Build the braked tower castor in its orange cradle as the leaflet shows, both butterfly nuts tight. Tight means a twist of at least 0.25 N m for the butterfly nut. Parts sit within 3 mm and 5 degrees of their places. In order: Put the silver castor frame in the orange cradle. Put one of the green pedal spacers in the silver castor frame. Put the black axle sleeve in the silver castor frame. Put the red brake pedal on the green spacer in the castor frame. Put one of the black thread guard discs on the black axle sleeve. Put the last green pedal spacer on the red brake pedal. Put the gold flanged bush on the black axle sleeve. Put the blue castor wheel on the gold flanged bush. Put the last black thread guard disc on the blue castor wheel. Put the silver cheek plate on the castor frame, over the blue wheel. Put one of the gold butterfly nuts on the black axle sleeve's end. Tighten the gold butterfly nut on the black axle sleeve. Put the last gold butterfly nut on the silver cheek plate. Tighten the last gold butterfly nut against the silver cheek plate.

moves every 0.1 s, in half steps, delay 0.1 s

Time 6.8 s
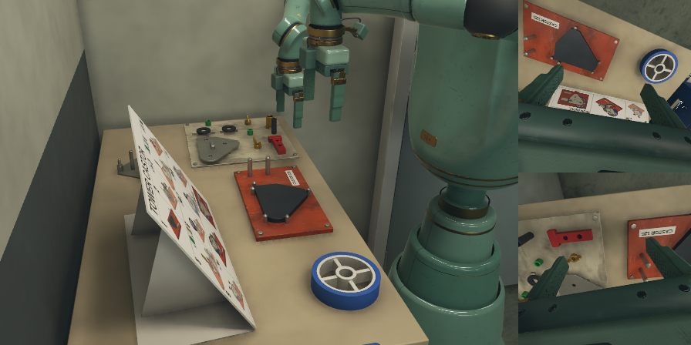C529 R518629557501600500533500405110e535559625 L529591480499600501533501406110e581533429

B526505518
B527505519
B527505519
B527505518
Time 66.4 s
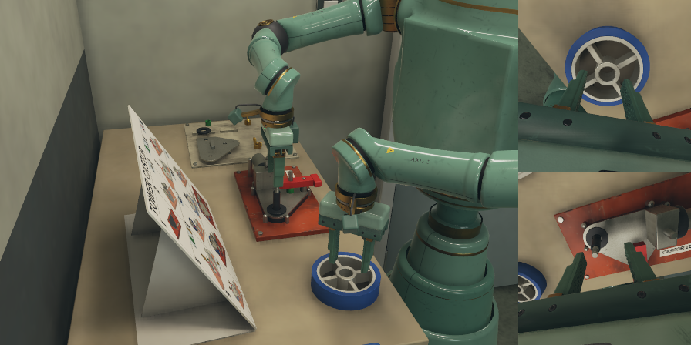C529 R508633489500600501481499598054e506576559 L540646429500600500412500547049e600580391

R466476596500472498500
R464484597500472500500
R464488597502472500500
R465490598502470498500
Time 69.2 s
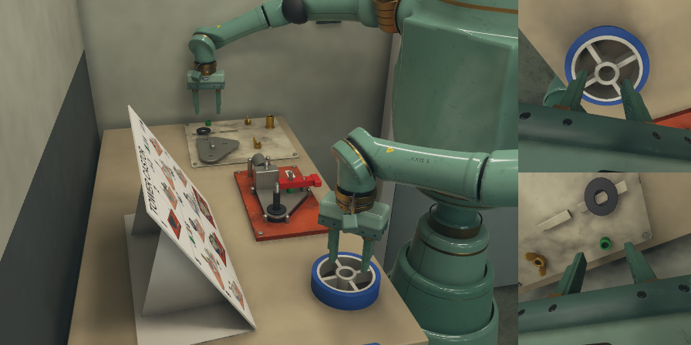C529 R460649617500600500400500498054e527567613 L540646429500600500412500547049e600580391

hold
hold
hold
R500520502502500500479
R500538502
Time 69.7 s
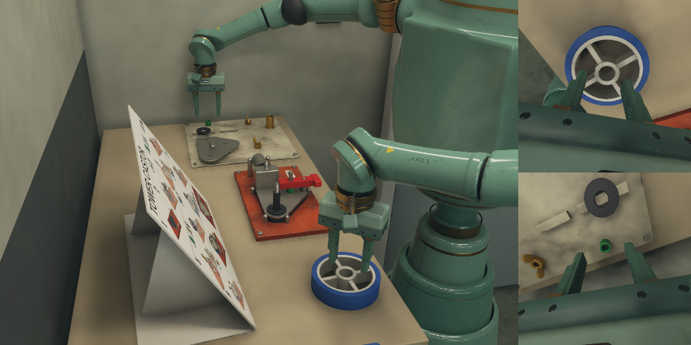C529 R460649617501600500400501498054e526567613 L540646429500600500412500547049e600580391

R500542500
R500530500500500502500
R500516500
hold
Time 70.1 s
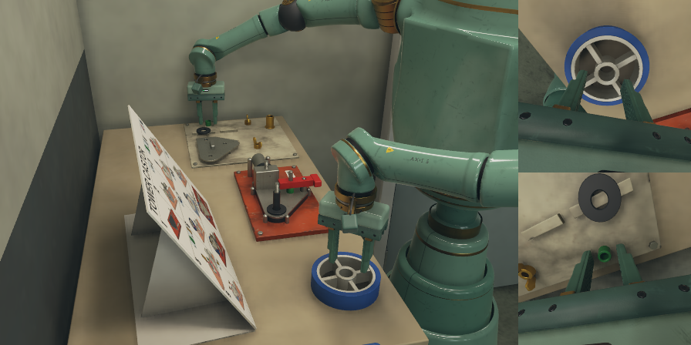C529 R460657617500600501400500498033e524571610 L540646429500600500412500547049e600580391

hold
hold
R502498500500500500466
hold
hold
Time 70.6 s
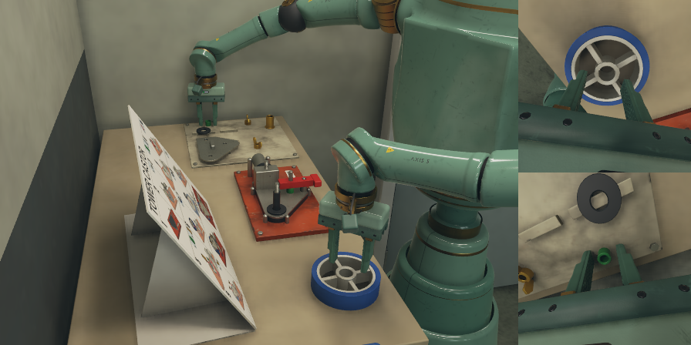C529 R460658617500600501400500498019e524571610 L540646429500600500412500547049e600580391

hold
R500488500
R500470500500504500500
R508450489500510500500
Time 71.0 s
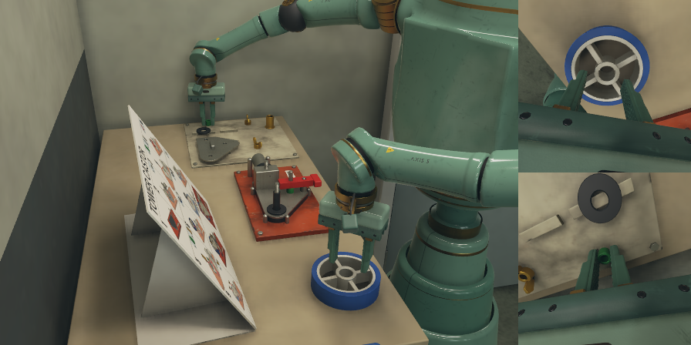C529 R459657617500600501400500498017e525571610 L540646429500600500412500547049e600580391

R517436468500520500500
R529436446500526500500
R538446427498530498500
R545458414498532498500
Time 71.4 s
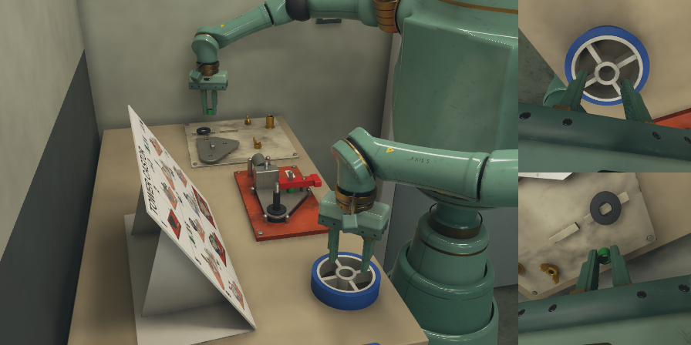C529 R464644609499600502401499513017e532563619 L540646429500600500412500547049e600580391

R548468409498532498500
R550474405500532500500
R550480405500532500500
R551486403498532498500
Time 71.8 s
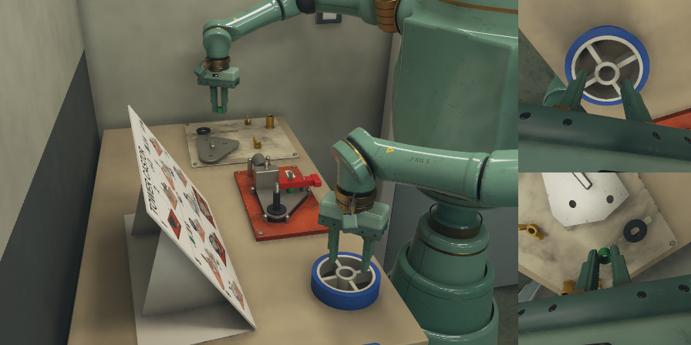C529 R474637590499600502407499536017e535560622 L540646429500600500412500547049e600580391

R551488403498532498500
R551490403498532500500
R550492405498532500500e478502484
R551492403498532500500e470502475
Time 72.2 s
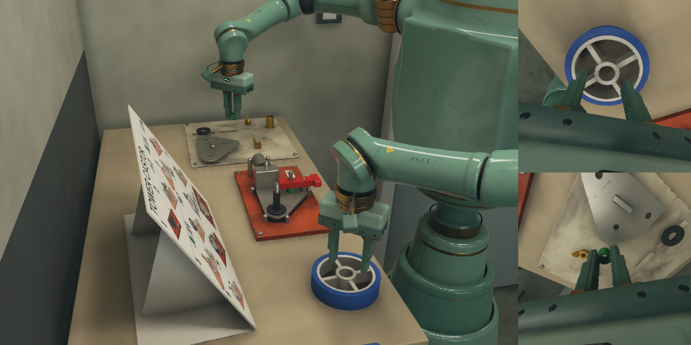C529 R483635573500600501416499554017e533561620 L540646429500600500412500547049e600580391

R548492405500532498500
R550496405500532498500
R551498403498532500500
R551498403498532500500
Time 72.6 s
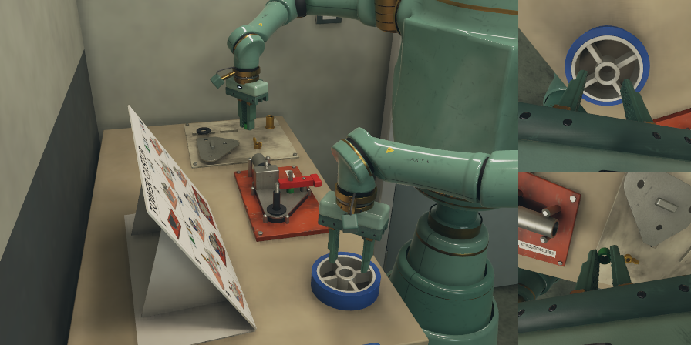C529 R493634552501600501431500572017e526562614 L540646429500600500412500547049e600580391

R550498405498532500500
R551498403500532500500
R550500405500532500500
R548500405498532500500
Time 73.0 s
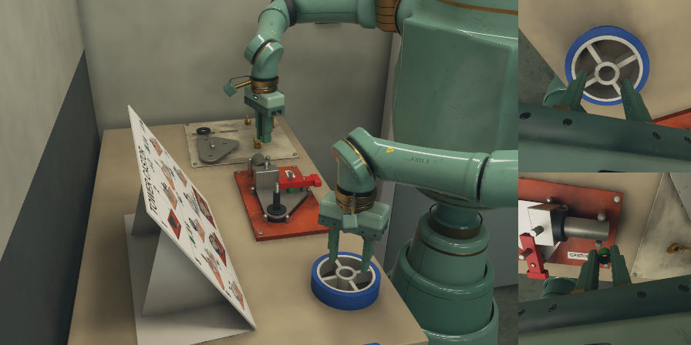C529 R504633532501600501450500587017e517567601 L540646429500600500412500547049e600580391

R548502407498530500500
R547504415500528500500
R538504427500524500500
R530508444498520500500
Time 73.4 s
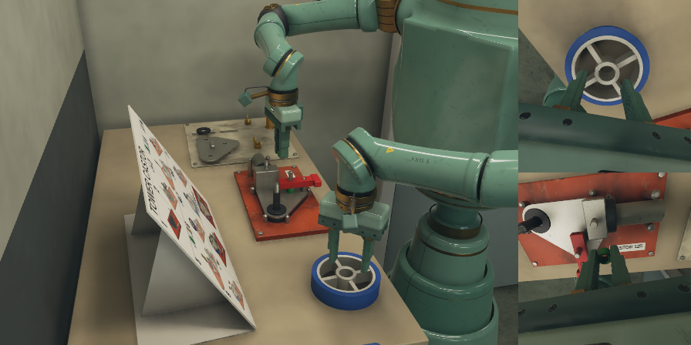C529 R514634513501600501470499595017e509572584 L540646429500600500412500547049e600580391

R517514468498512500500
R509514485
R503510496
R502504500500500500500
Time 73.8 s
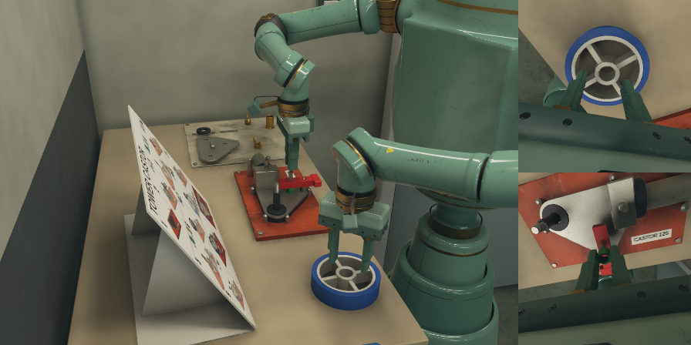C529 R519636504501600500480500598017e508576575 L540646429500600500412500547049e600580391

hold
R500500500
hold
hold
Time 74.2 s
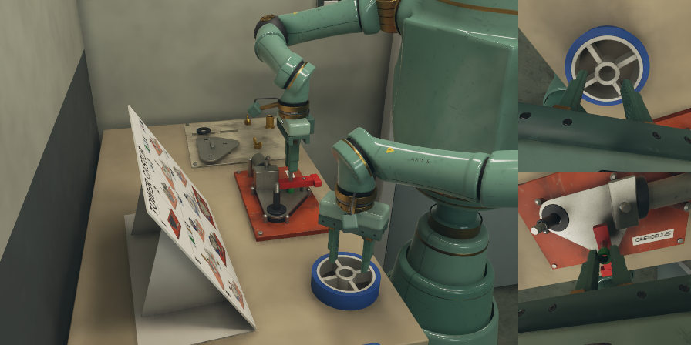C529 R518637504501600500480500598017e508576575 L540646429500600500412500547049e600580391

R500502500
R500504500
R500506500500490502500
R500508500500480502500
R500510500500478500500
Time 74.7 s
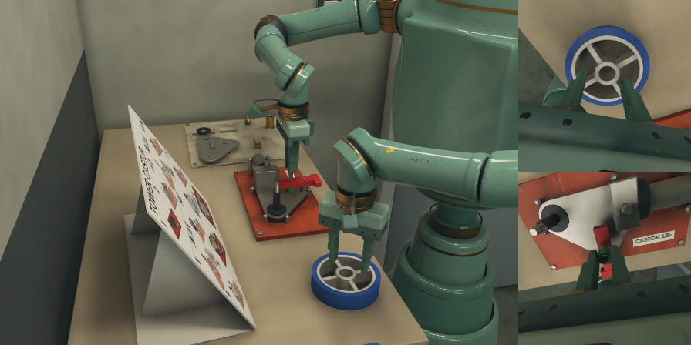C529 R518638504501600500477500597017e508577575 L540646429500600500412500547049e600580391

R500510500500478500500
R500508500500486500500
hold
hold
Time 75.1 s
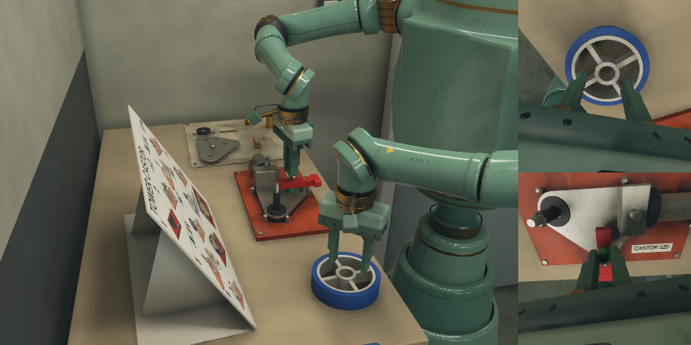C529 R518640504500600500463500593017e508577575 L540646429500600500412500547049e600580391

hold
R502510500
R502522500
R500522500
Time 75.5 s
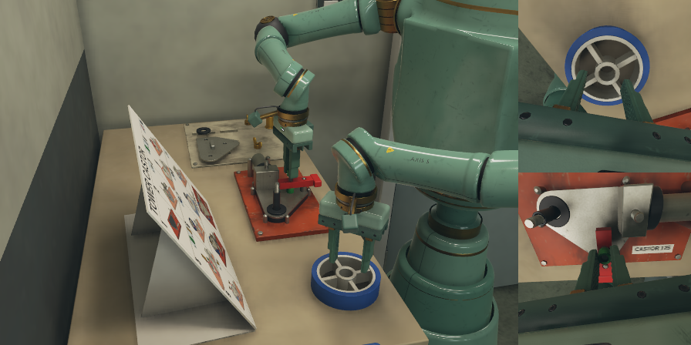C529 R518642504500600500463500593017e508577575 L540646429500600500412500547049e600580391

R500512500
R500506500
hold
hold
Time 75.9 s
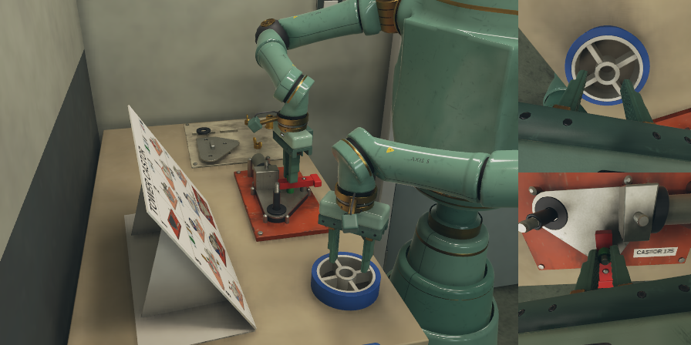C529 R518644504500600500463500593017e508579574 L540646429500600500412500547049e600580391

hold
R502502500500500500515
R502502500500500500512
hold
hold
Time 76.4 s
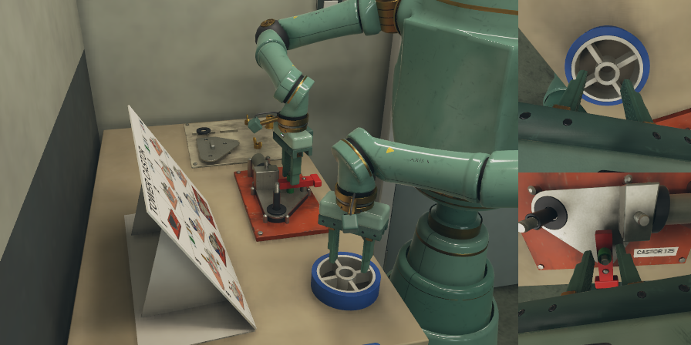C529 R518645504501600500463500593031e509579574 L540646429500600500412500547049e600580391

R500488500
R500468502
R499454518500504500500
R497454544500512500500
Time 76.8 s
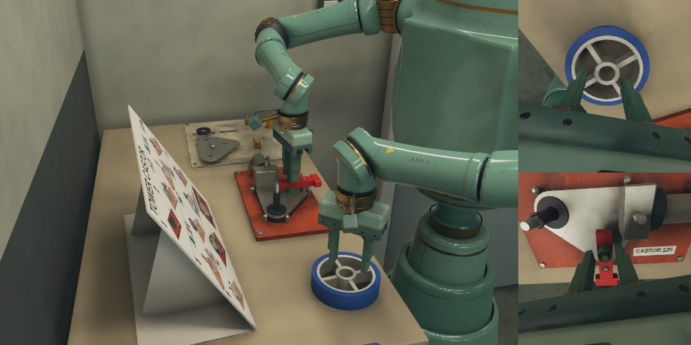C529 R518642504501600500463500593029e508577575 L540646429500600500412500547049e600580391

R496466572500520500500
R492480596500526500500
R492490606500528500500
R492494610500530498500
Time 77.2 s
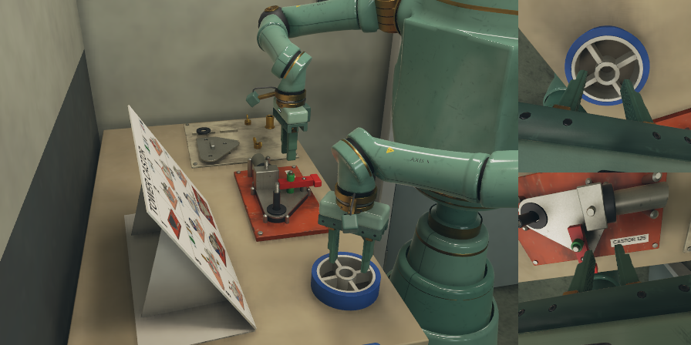C529 R517634518500600500476500597029e512572589 L540646429500600500412500547049e600580391

R492496608502530498500
R492498608502528500500
R492498608500528500500
R492500608500530500500
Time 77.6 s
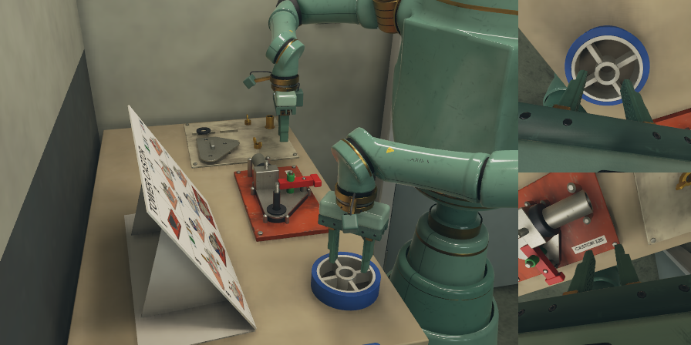C529 R515633541500600500497500600029e525567611 L540646429500600500412500547049e600580391

R492500610502530500500
R492500610502528500500
R492502610500528498500
R492504608500530498500e573466535
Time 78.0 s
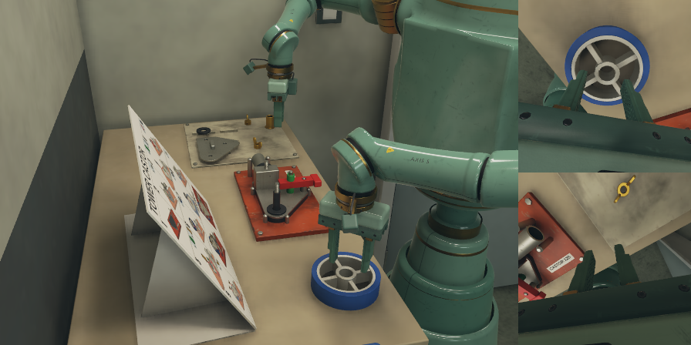C529 R513633567500600500521500598029e546555629 L540646429500600500412500547049e600580391

R490506610502530500500e572472530
R490508608502528500500e563474523
R492512606500528500500e554478515
R492514606500530500500e547482512
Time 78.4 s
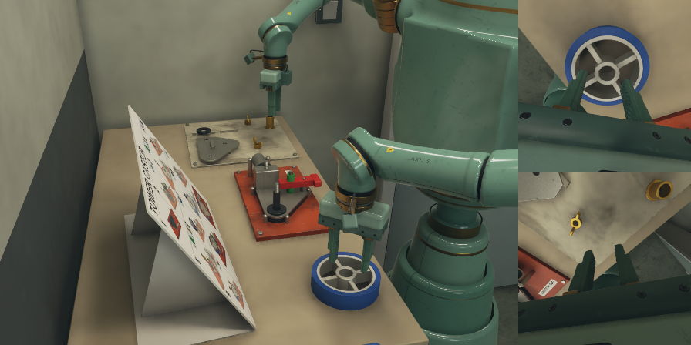C529 R510635590501600500542500591029e560549634 L540646429500600500412500547049e600580391

R492518598502528500500e533492508
R494524584502524500500e521498506
R496530562500518500500
R496530534500512500500
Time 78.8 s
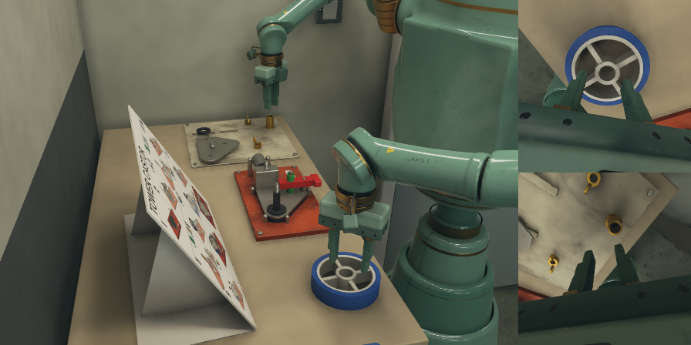C529 R509639608501600500557499582029e565548635 L540646429500600500412500547049e600580391

R500524514502506500500
R499512504
hold
hold
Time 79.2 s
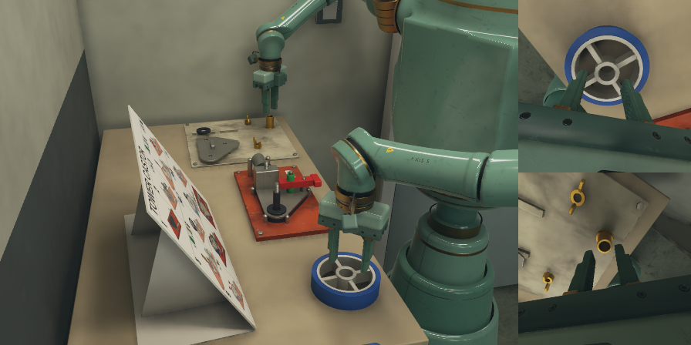C529 R508644613501600500562499578029e564549635 L540646429500600500412500547049e600580391

hold
R500514500500502500511
R502530500498502500500
R502540500
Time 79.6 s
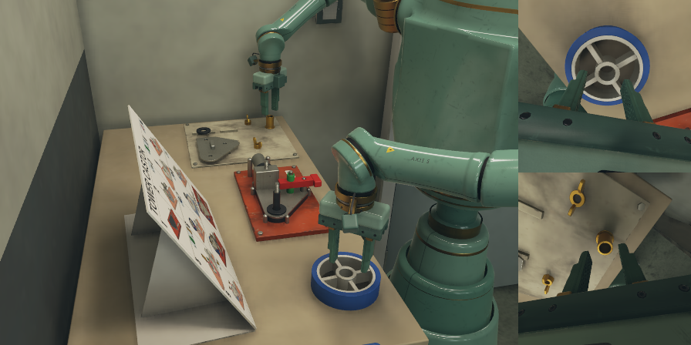C529 R508646613501600500563499578040e563549635 L540646429500600500412500547049e600580391

R500540500
R500532500
R502522500
hold
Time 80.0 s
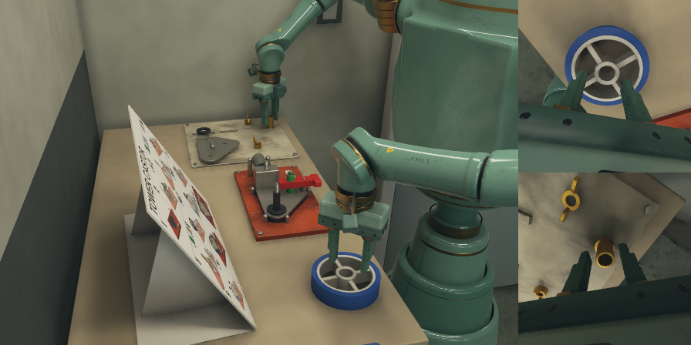C529 R508654613501600500563500578040e558552634 L540646429500600500412500547049e600580391

R502502500
hold
hold
R500500500500500500460
hold
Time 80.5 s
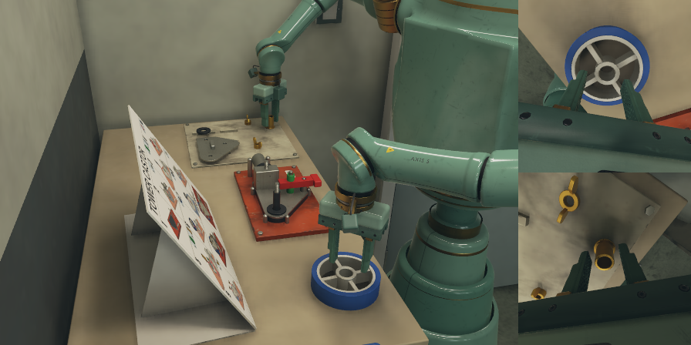C529 R509655613501600500563500578038e558552634 L540646429500600500412500547049e600580391

hold
hold
R500488500500498500500
R500468498
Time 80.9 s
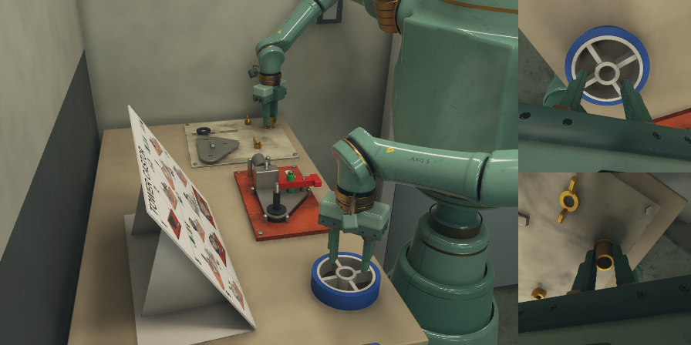C529 R508655613501600500563500578023e559552634 L540646429500600500412500547049e600580391

R502448488500494500500
R501430470500488500500e529486507
R501428445500484500500
R501438421500480500500
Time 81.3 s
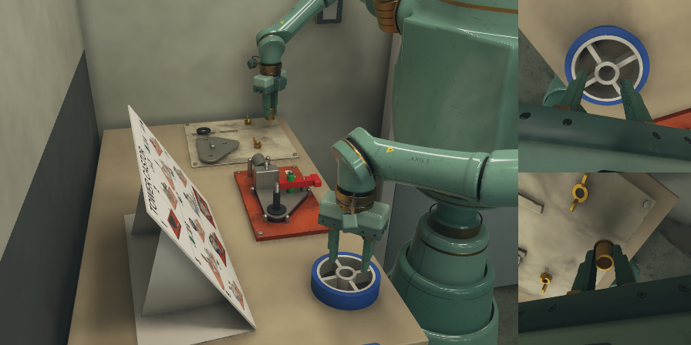C529 R508645610501600500559500581023e563550635 L540646429500600500412500547049e600580391

R502452405500480500500
R501462397500480500500
R501470395498480500500
R501476395498480500500
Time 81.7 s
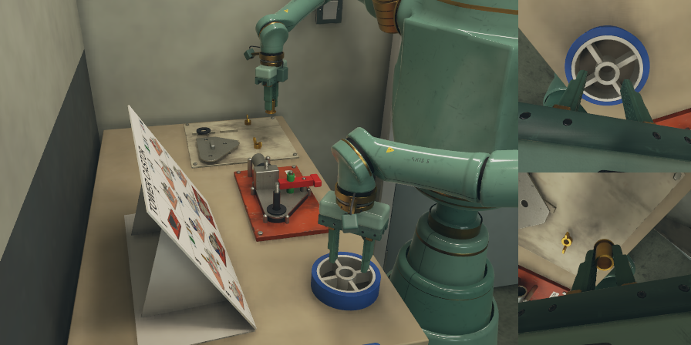C529 R509633588500600500545500590023e556550633 L540646429500600500412500547049e600580391

R500480391500480500500
R500484392500480500500
R502488393498480500500
R502488391498480500500
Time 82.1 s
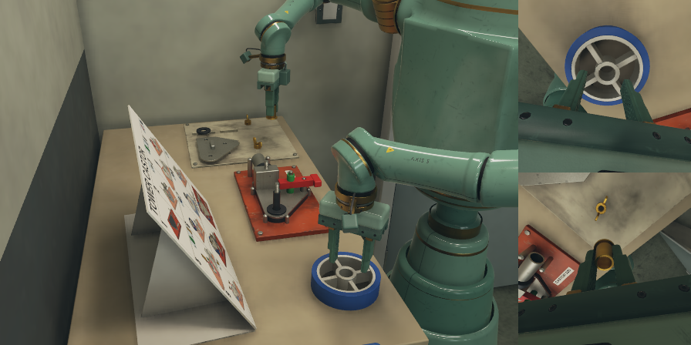C529 R509629568501600500533499595023e544555628 L540646429500600500412500547049e600580391

R502490391500482500500
R500492391500482500500e417532425
R500494391500480500500
R500494392500480502500
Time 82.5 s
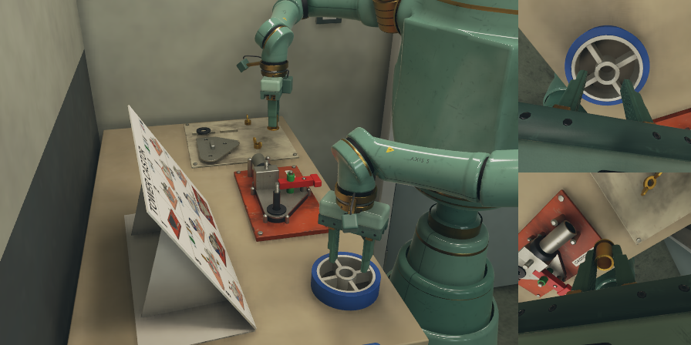C529 R509628545501600500519500598023e527564614 L540646429500600500412500547049e600580391

R502496393498480502500
R502496391498480500500
R502498391500480500500
R502500391500480500500
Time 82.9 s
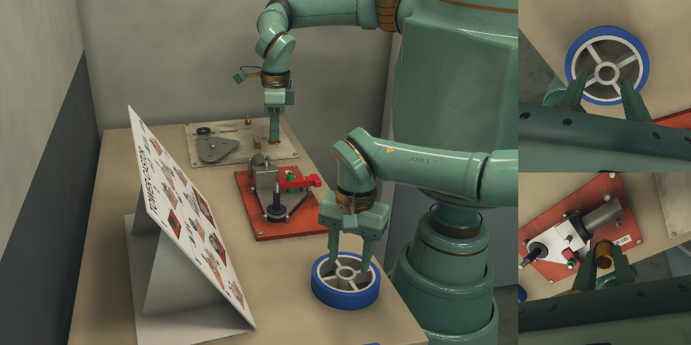C529 R509627522501600500504500600023e513569593 L540646429500600500412500547049e600580391

R502498393498480502500
R502500393498480502500
R502502401498482502500
R502504415498484500500
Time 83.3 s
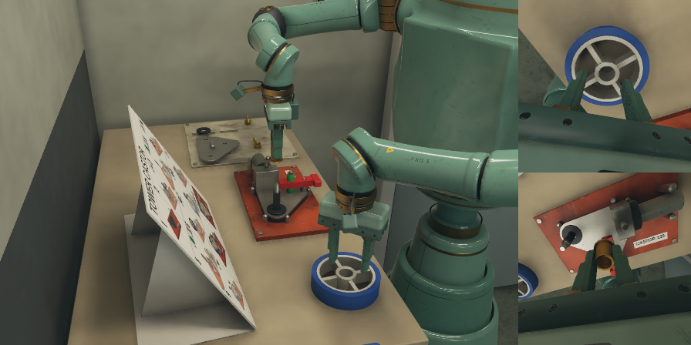C529 R510627499501600501489499599023e506571570 L540646429500600500412500547049e600580391

R500508437498488500500
R500514464
R499514484498498502500
R499510496
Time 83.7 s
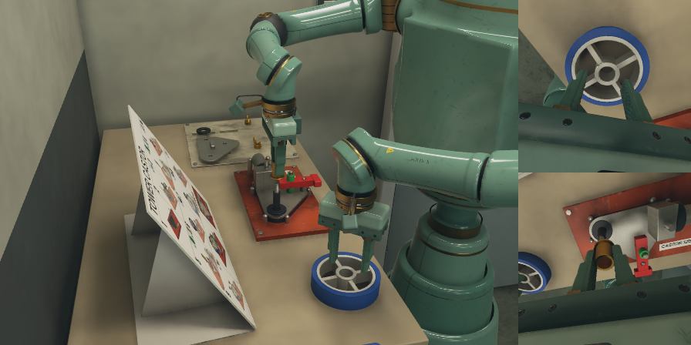C529 R510629484501600500481500598023e506572556 L540646429500600500412500547049e600580391

hold
hold
hold
R502502502502500500500
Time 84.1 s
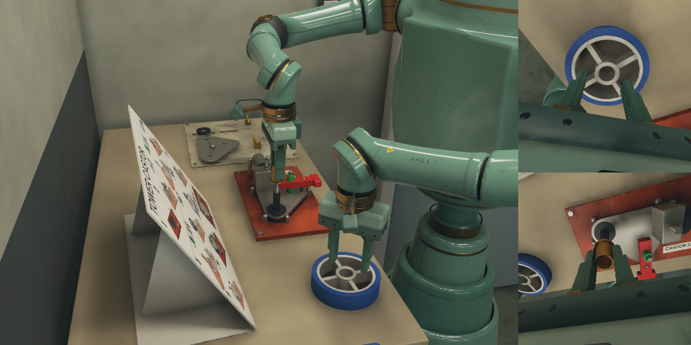C529 R510631484501600500480500598023e506573556 L540646429500600500412500547049e600580391

R502506502
R502520500
R502532500500498500500
R500528500500490500500
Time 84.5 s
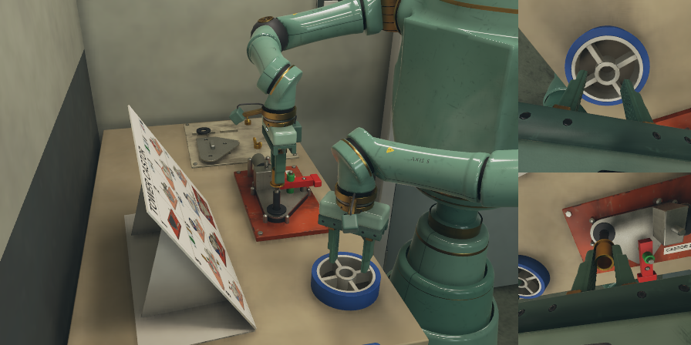C529 R510634484501600501480500598023e506574555 L540646429500600500412500547049e600580391

R500518500500482500500
R500514500500478500500
R500512500500478500500
R502506500500486500500
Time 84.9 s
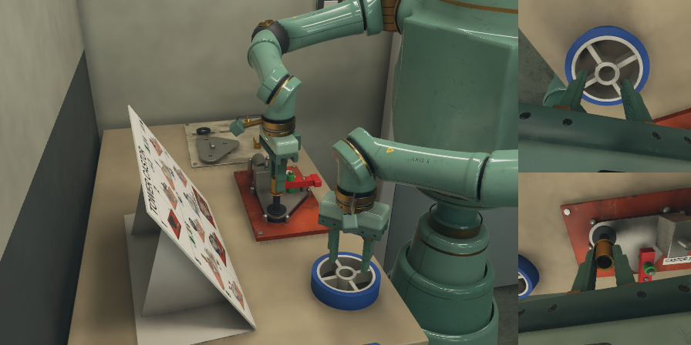C529 R510639484501600501467499595023e506576555 L540646429500600500412500547049e600580391

hold
hold
hold
R500516500 L498520500502500500500
R500532500 L494540499
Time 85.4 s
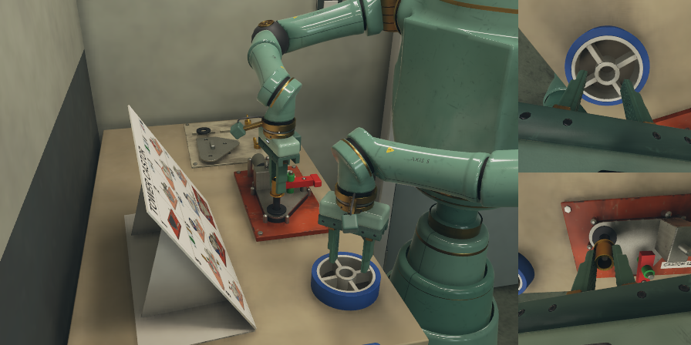C529 R510639484501600501464500593023e507576555 L539646429500600500412500547049e600581391

R500540500 L496542499
R500534500 L498530500
R500524500 L500516500
R502514502
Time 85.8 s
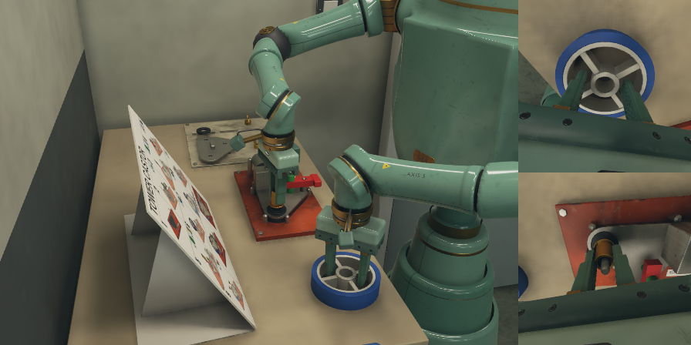C529 R510647484501600501464499593023e508580554 L539654429500600501412500547049e600585393

R502506500
hold
hold
R500500500500500500514 L502500500500500500460
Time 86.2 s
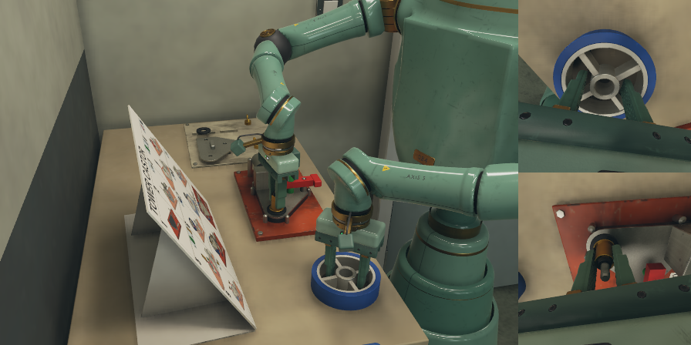C529 R510649484501600501464499593023e508581554 L539654429500600501412499547049e600585393

R500500500500500500512 L502500500500500500460
L500498500500500500462
hold
R502488500 L500488500
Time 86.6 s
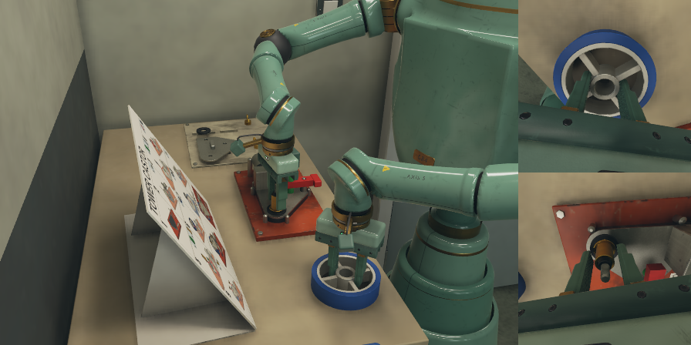C529 R510649484501600501464499593035e508581554 L539654429500600501412499547037e600585393

R502470502 L500470502
R499446506 L497444506500502502500
R498426512500502500500 L494420513500504502500
R489424531500506500500 L487412528500506500500
